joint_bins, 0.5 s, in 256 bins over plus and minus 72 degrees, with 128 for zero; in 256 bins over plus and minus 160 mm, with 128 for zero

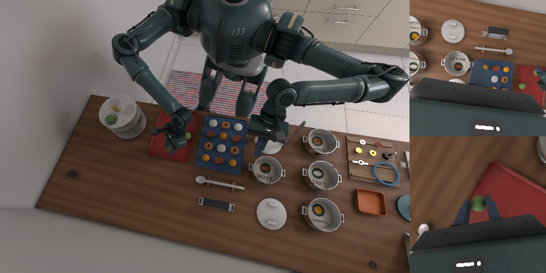R joints 100 9 -117 87 -108 75 115, 542 -49 60, 43 -24 -87, -50 -86 -2, 34. L joints 120 68 -102 125 -100 85 66, 450 291 241, 49 9 -87, 17 -99 0, 0. Torso joints 343. Base. Camera 675 251 833, -31 -22 -93, -46 88 -6

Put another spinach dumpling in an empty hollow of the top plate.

149 148 137 162 139 141 130 70 128 128 128 128 128 128 128 1 128 128 128 128
